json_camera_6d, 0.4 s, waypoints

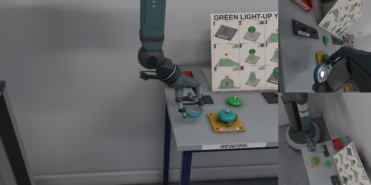R 173 57 958, 25 95 18, 84 -30 44, 33, tips 15 13 124, 15 78 125, 6 44 64. Camera 627, -2 -85 -53
{"arm": {"position": [0.173, 0.057, 0.958], "rotation": [-0.478, -0.041, 0.878, 0.843, -0.302, 0.445], "gripper": 0.033, "thumb": [0.015, 0.013, 0.124], "index": [0.015, 0.078, 0.125], "middle": [0.006, 0.044, 0.064]}}

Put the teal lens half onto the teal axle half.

{"arm": {"position": [0.239, 0.033, 0.953], "rotation": [-0.487, -0.035, 0.872, 0.836, -0.307, 0.455], "gripper": 0.019, "thumb": [0.015, 0.028, 0.122], "index": [0.016, 0.064, 0.123], "middle": [0.006, 0.045, 0.063]}}
